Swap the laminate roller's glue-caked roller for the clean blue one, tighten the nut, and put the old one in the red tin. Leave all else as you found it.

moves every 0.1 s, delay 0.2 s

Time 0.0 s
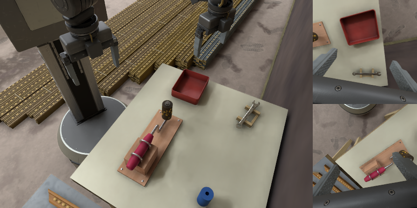C552 R459604359500600500581500559110e400502361 L545614400500600500581500559110e541530460

hold
B505500505
B517500517
B533501533
L504503498 B546502546
R506503497 L506504498 B553503553
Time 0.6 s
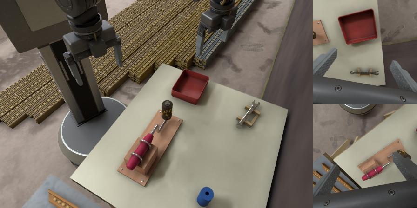C552 R464603358500600500579500561110e403502359 L548613402501600500579500561110e543530460

L504503500 B554503554
B549502548
B540501538
L496497501 B525501525
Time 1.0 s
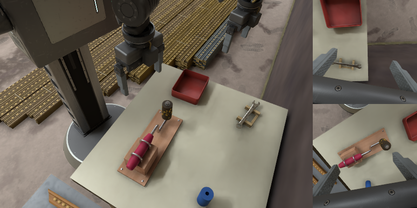C552 R494604351499600500569500573110e431502345 L571615409500600500569500573110e553530466

hold
R496498501 L496497500
hold
hold
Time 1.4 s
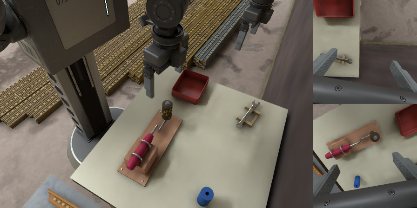C552 R505604351499600500564500577110e447502339 L579615412499600500564500577110e559530470

hold
hold
hold
hold
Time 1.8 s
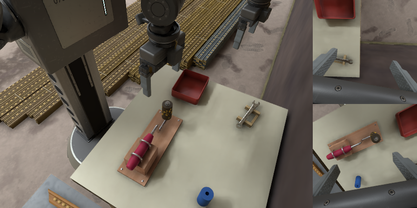C552 R504604351500600500564500577110e446502339 L578614412500600500564500576110e559530469

hold
hold
hold
R496502496500508500500 L503504493500508500460
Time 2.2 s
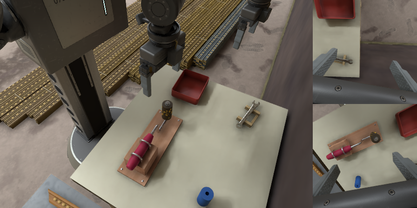C552 R504604351500600500564500577110e446502339 L577614412500600500564500576110e559530469

R489503491500517500500 L505509485500518500460
R481504485500529500500 L508515475500531500460
R477506479500538500500e486506467 L511519466500540500460
R474507476500544500500e483508461 L513521461500545500460e503514459
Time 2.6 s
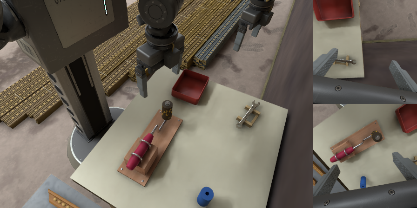C552 R502604349500600500574500567110e445502337 L579616409500600500575500566100e559530467

R472508475500546500500e481508463 L514523460500547499465e503520457
R471507476500547500500e479510462 L515527460500549499500e502525456
R471507476500548500500e478513462 L515530460499549499500e501529454
R471507476500548500500e477512465 L514536460499547500500e500535454
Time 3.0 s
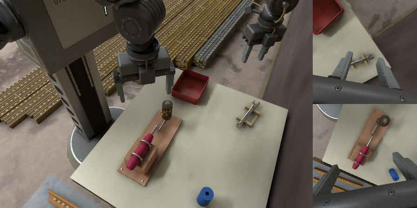C552 R492607340500600500599500515110e439504324 L584625394500600500599500513044e560535451

R471508475500548500500e476508472 L513542462500543500500e498540455
R471508475500548500500e475507476 L512547467500536499500e496544458
R472507476500547500500e474512473 L510546473499528499500e495543465
R473507477500545500500e475516471 L507538481499519499500e495537474
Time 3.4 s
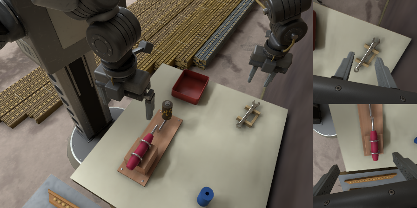C552 R481610331500600500589500454110e430509311 L589639380499600501589501454044e560548433

R474506480500542500500 L505528487499512499500
R479505483500533501500 L503515494500506499500
R485503488500524501500
R492502495500513500500
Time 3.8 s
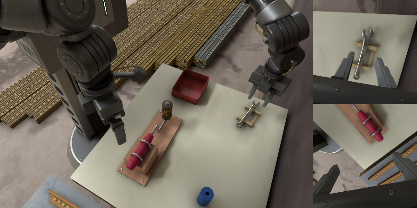C552 R471613322500600500549500413110e420513300 L592653372500600500576500435044e558562422

R497501499 L500500501
R500500500500501500500 L500500500
hold
hold
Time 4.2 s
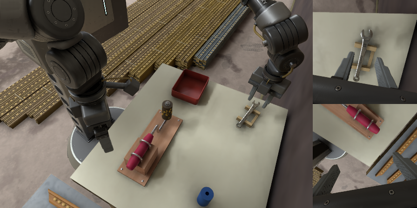C552 R468613320500600500534500406110e416515297 L592653373500600500575500434044e558563421

L497508498500500500481
L494517497
L493526496
L493529495
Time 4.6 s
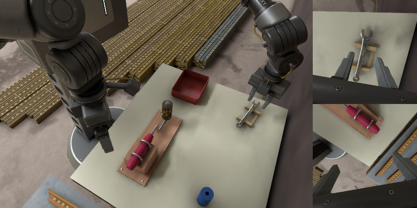C552 R468613320500600500534500406110e416515297 L591655372500600500575500434040e558564421

L495527497
L497522498
L500512500
L500505500
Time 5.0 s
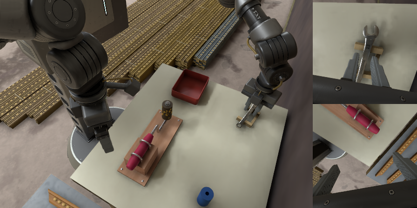C552 R468613320500600500534500406110e416515297 L589666371500600500575500434025e557571419

hold
hold
L500500500500501500475
hold
hold
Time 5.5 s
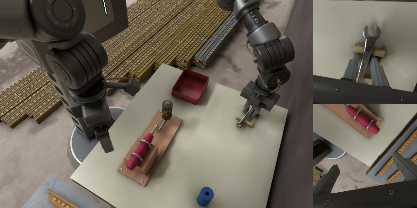C552 R468613320500600500534500406110e416515297 L589668370500600500575500434025e557573418

hold
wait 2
L500498500
L499490501
L498479501500502500500
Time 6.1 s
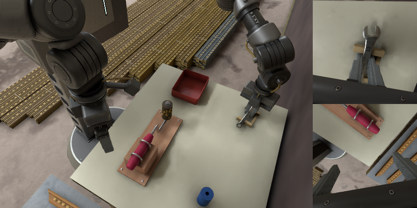C552 R468613320500600500534500406110e416515297 L589668370500600500574500433012e557573418

L490466501500509500500
L481456501500518500500
L470454502500529500500
L463456504500537501500e500455517
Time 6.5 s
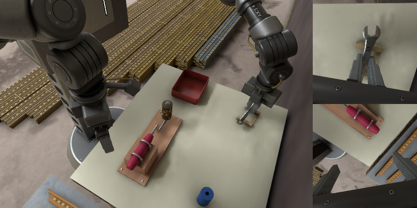C552 R468613320500600500534500406110e416515297 L588661371500600500572500430012e558568421

L457460504500543501500e497456516
L455464505500546501500e494459512
L455471504501547500500e492465508
L457478504501548500500e491471504
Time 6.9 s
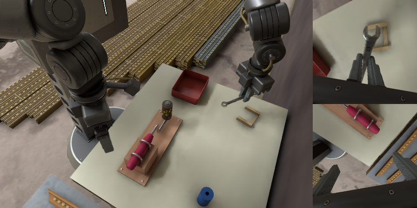C552 R468613320500600500534500406110e416515297 L575644372501600499534499406012e559551427

L458487503501548501500e491477502
L459493504500548501500e492482500
L460496503500548501500e491484497
L460497504500548500500
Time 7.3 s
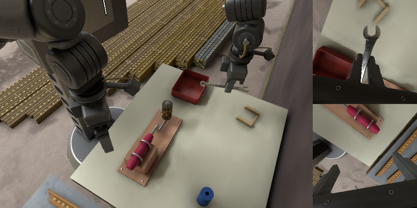C552 R468613320500600500534500406110e416515297 L559635373501600500473500404012e555539430

L460499504500547500500
L458499503500548500500
L453501504500548501500
L449502504500547501500e484489483
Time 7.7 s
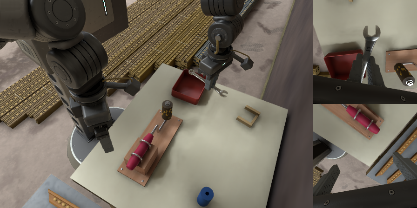C552 R468613320500600500534500406110e416515297 L543634374501600500421500439012e552534428

L447504505500543500500
L450504504500538500500
L459505504501528500500
L470504502501519501500
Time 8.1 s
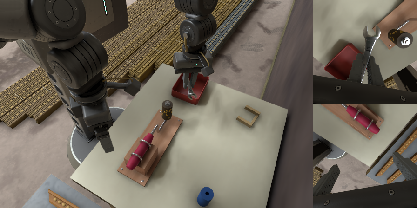C552 R468613320500600500534500406110e416515297 L525635376500600499400500496012e546529422

L484505502500510501500
L494505501
L500504501
L501503500
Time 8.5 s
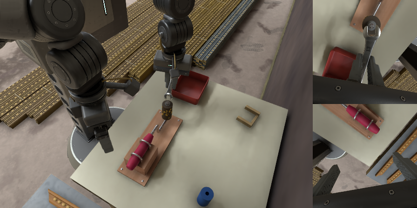C552 R468613320500600500534500406110e416515297 L512637377500600500403500525012e542529416

hold
hold
hold
hold
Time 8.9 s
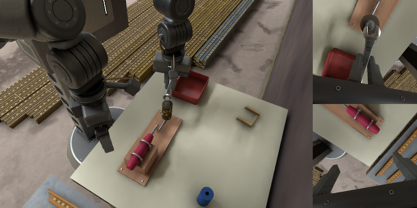C552 R468613320500600500534500406110e416515297 L512638377499600500403500525012e543531416

L500503504
L501507507
L501509507
L500507503
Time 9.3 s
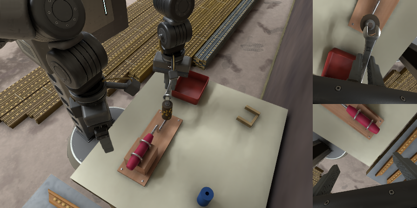C552 R468613320500600500534500406110e416515297 L512639378500600500403500525012e543531416

L499504499
L499501497
L500500497
L501500498
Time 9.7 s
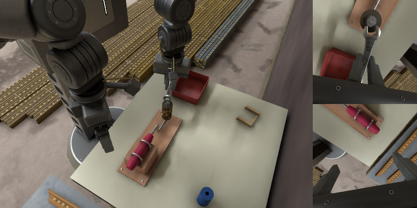C552 R468613320500600500534500406110e416515297 L512642379500600500403500525012e544533416

L501500498
L501499498
L501499498
L500499498
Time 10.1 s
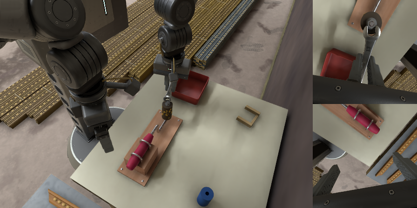C552 R468613320500600500534500406110e416515297 L513642378499600500403500525012e544533415

hold
hold
L500500500
hold
hold
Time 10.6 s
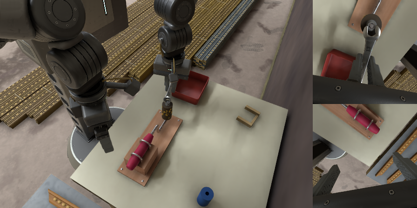C552 R468613320500600500534500406110e416515297 L513641377500600500403500525012e544533415

L500500498
L500501495
L500501494
L500501494500499499500
L498500497500496499500
L496500499500492500500
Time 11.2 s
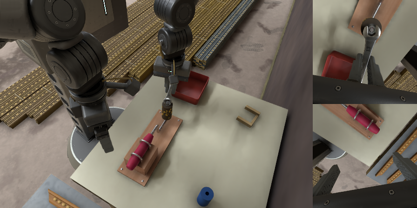C552 R468613320500600500534500406110e416515297 L513642376500600500403500525012e543534414

L494499499500486500500e497499498
L492500499500482500500e497499497
L487499499500474501500e495500495
L483499498499468501500e496502493
